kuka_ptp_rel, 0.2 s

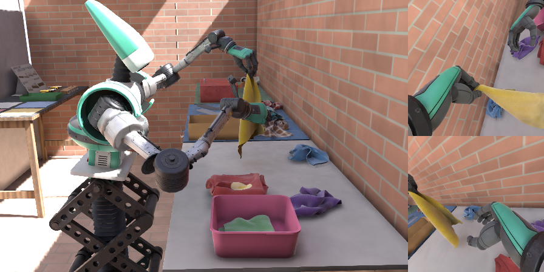R joints 63 40 -47 113 64 -47 71, 531 32 266, -5 85 -52, 99 11 8, 45, tips 15 17 124, 21 77 125, 4 77 126, -12 78 122, -28 80 109. L joints 107 69 -64 104 93 -69 -11, 545 257 395, 38 4 -92, -68 69 -26, 0, tips 16 -42 125, 22 -53 126, 3 -48 124, -12 -47 122, -28 -49 110. Torso joints 223. Base. Camera 349 -1437 600, 0 96 -27, 100 0 -2

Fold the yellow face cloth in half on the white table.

R: PTP_REL {A1 -0.02, A2 -0.32, A3 -0.12, A4 -0.06, A5 -0.59, A6 -0.11, A7 0.66}
R: GRIP(45.2)
L: PTP_REL {A1 -0.05, A2 0.02, A3 0.08, A4 -0.15, A5 0.34, A6 -0.02, A7 -0.76}
